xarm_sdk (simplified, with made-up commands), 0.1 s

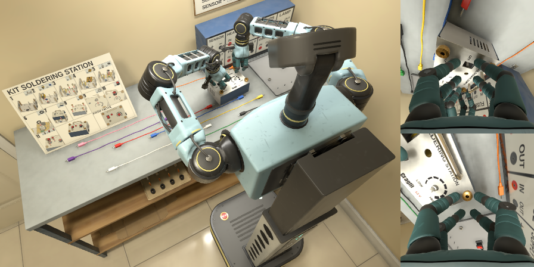R 569 -176 87, -3 3 -100, 95 -32 -4, 23, tips 18 -20 131, 19 19 131, -19 13 131, -19 -12 131. L 525 -48 92, 18 -32 -93, 87 49 0, 22, tips 19 19 131, 19 -19 131, -19 -19 131, -19 19 131. Base. Camera -211 353 963, 51 -20 -84, -43 -90 -5
right.set_servo_cartesian([569.4, -176.4, 86.6, -177.5, -1.3, 71.5])
right.set_gripper_position(175)
right.move_thumb(18.4, -19.8, 130.9)
right.move_index(18.6, 19.4, 130.7)
right.move_middle(-18.6, 12.8, 130.6)
right.move_ring(-18.6, -11.5, 130.7)
left.set_servo_cartesian([525.2, -48.3, 92.0, 179.8, 21.6, 119.5])
left.set_gripper_position(169)
left.move_thumb(18.6, 19.1, 131.0)
left.move_index(18.6, -19.3, 131.0)
left.move_middle(-18.6, -19.0, 130.7)
left.move_ring(-18.6, 19.0, 130.7)
base.move(0.0, 0.0, 0.0)

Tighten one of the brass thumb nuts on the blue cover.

right.set_servo_cartesian([582.8, -176.6, 84.9, -181.4, -1.7, 108.1])
right.set_gripper_position(161)
right.move_thumb(18.4, -18.9, 130.9)
right.move_index(18.6, 18.5, 130.6)
right.move_middle(-18.6, 17.5, 130.5)
right.move_ring(-18.6, -18.5, 130.7)
left.set_servo_cartesian([526.3, -47.1, 78.0, 180.0, 21.8, 119.5])
left.set_gripper_position(227)
left.move_thumb(19.6, 23.2, 132.8)
left.move_index(18.6, -22.2, 132.9)
left.move_middle(-18.6, -19.2, 130.7)
left.move_ring(-18.6, 19.3, 130.7)
base.move(0.0, 0.1, 0.0)
